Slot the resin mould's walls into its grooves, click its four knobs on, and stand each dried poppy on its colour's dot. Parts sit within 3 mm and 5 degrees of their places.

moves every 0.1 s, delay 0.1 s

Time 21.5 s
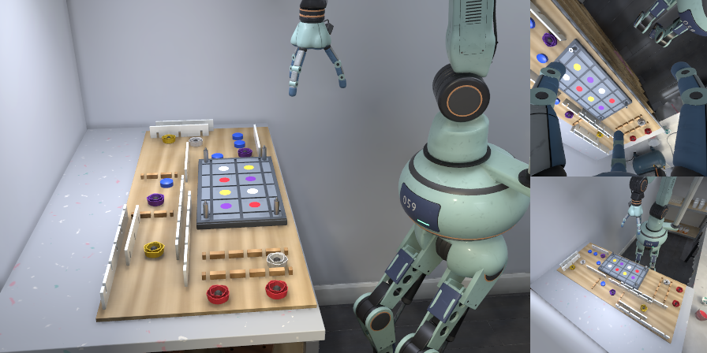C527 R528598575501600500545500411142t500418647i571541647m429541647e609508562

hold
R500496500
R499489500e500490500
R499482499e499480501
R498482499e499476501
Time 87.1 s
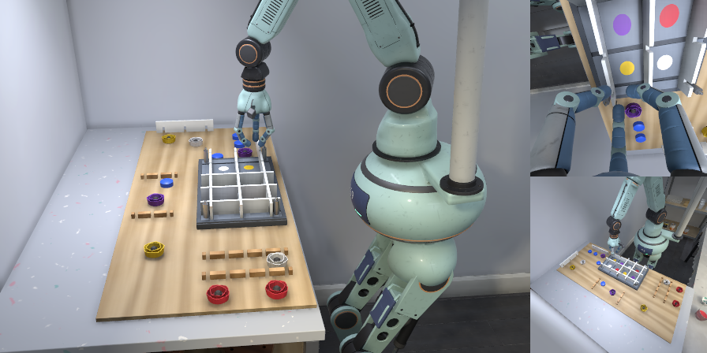C527 R494645599501600503413499550024t500480647i518510647m482510646e539512575

R499500547501482500500
R499500547501481500500
R499501547501481499500
R499501547501482499500
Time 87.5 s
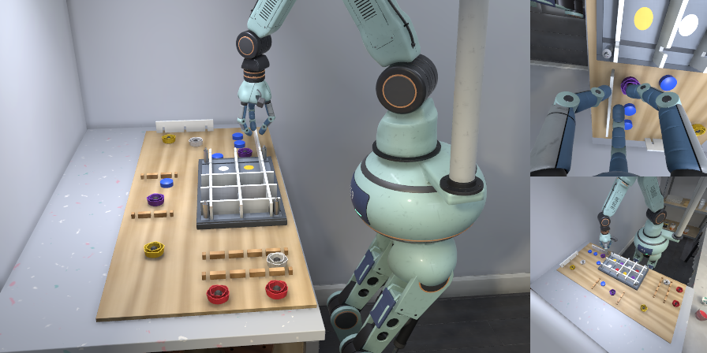C527 R493645620501600504403500524024t500480647i518510647m482510646e537516585

R499502547502482500500
R500505546502482500500
R500510541501484499500
R499516526501490499500
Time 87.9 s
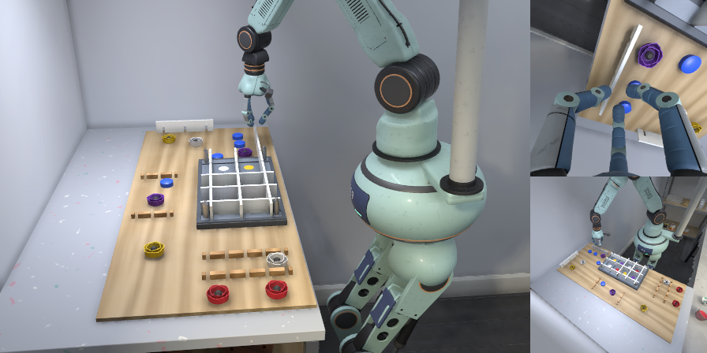C527 R493647640500600505400500497024t500480647i518510647m482510646e535522596

R500518510501496500500
R500512502
hold
R500500499500500500500
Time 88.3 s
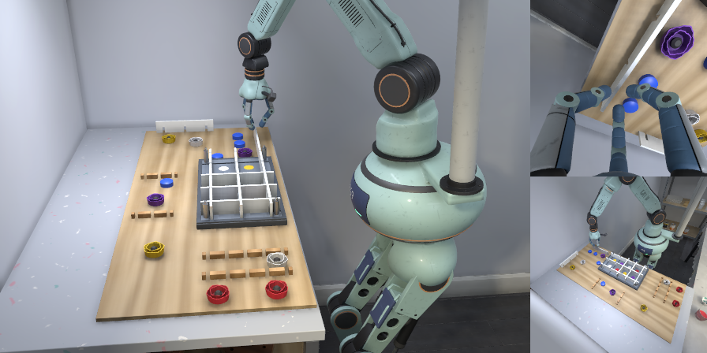C527 R493652645500600505400501491024t500480647i518510647m482510646e533525599

hold
R500501500
R500507500
R500513500t500505500i495497500m504498500
R500515500
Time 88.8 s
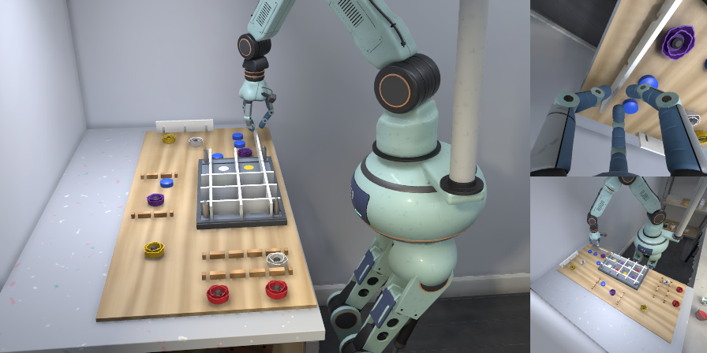C527 R493655644500600505400501491022t500481647i517509647m483510646e531526600

R500512500t500506500i495497500m504498500
R500507500t500506500i494497500m504498500
Rt500505500i495497500m504498500
Rt500500499i499499499m504497500
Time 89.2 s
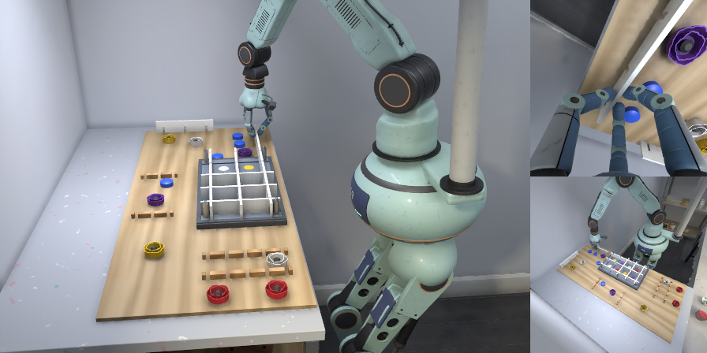C527 R493659644500600505400501491011t500487647i512507648m487508647e530528601

Rm504497500
Rt500500499m505497500
Ri499499499m501499499
R500498500t500518490i478487485m520488485
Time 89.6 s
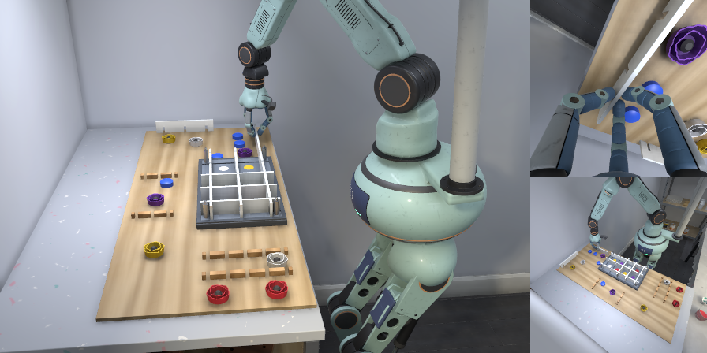C527 R493659644500600505400501491009t500486647i511506646m491506647e530528601

R500496500t500533477i463478465m535479464
R500493500t500540465i459475449m540475448
R500492500t500539466i461476449m539476448
Rt500538468m539476449
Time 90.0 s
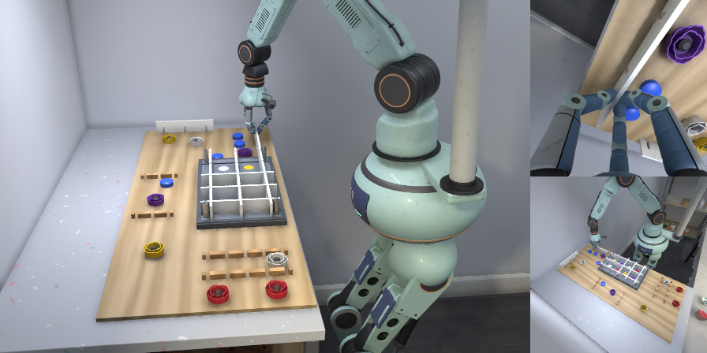C527 R493657644500600505400501491000t500490645i505505644m495505644e531527600

R500499500499500500500t500537468
Ri462475450
hold
R501497500
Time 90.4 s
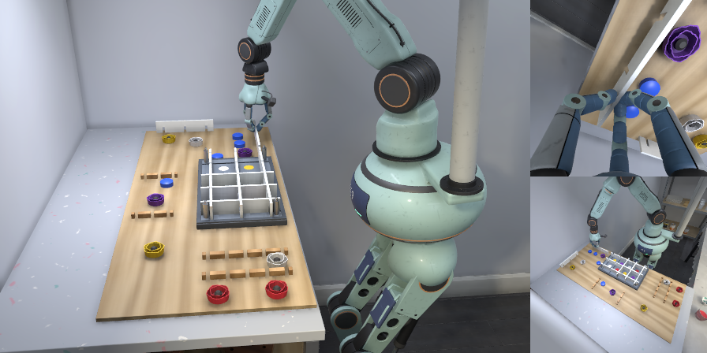C527 R493656644500600504400500491000t500490645i505505644m495505644e531527600

R500486500
R500473499500501500500
R500467495500505500500
R499468490500509500500
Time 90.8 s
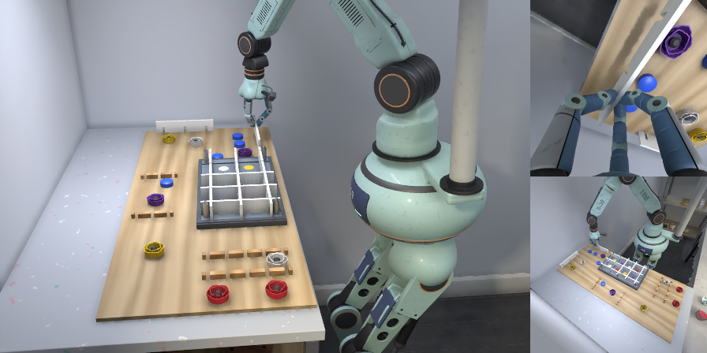C527 R493648644500600504400500492000t500490645i505505644m495505644e535522596

R498479486500513500500
R498490483500517500500
R498497482499518500500
R498499483499517501500
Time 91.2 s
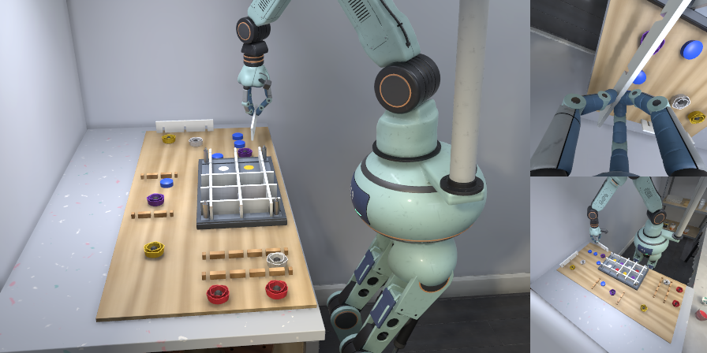C527 R492640638501600505401500514000t500490645i505505644m495505644e538517590

R498500483500518501500
R498500482500518500500
R498500482499518500500
R498500482499517501500
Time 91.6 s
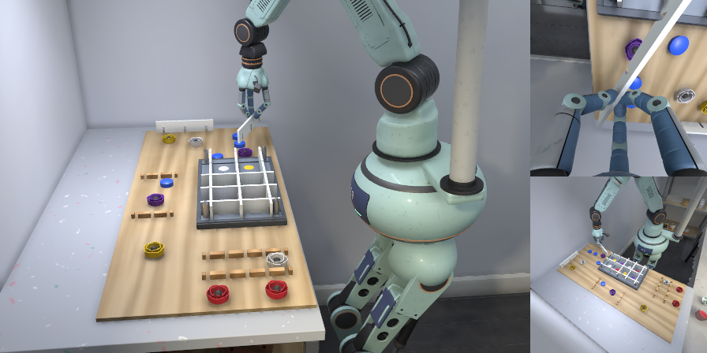C527 R491640630501600504408500540000t500490645i505505644m495505644e538516587

R498500482499517501500
R498500482500518500500
R499500483500518500500
R498500483499517501500
